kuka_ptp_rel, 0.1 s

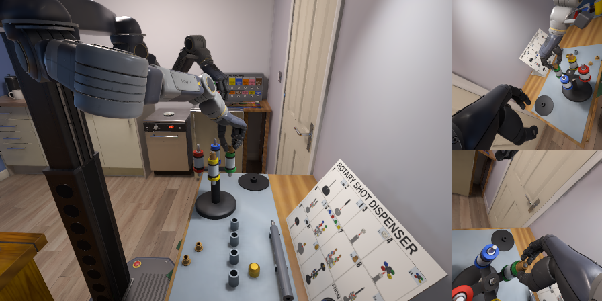R joints 37 84 -104 105 55 -46 40, 478 -33 260, 4 1 -100, 75 66 4, 19, tips 16 28 124, 24 63 126, 6 61 125, -10 43 56, -22 42 51. L joints 64 56 -57 123 67 -95 5, 411 202 373, 0 0 -100, -83 56 0, 44, tips 15 -17 124, 24 -76 125, 6 -76 125, -10 -40 66, -22 -39 59. Torso joints 789. Base. Camera 485 -734 565, -3 91 -42, 100 4 0

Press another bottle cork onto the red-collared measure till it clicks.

R: GRIP(35.1)
R: SET_thumb({thumb_x -0.5, thumb_y 1.0, thumb_z 0.0})
R: SET_ring({ring_x 0.0, ring_y -0.3, ring_z 1.8})
R: SET_little({little_x 0.5, little_y -0.2, little_z 1.7})
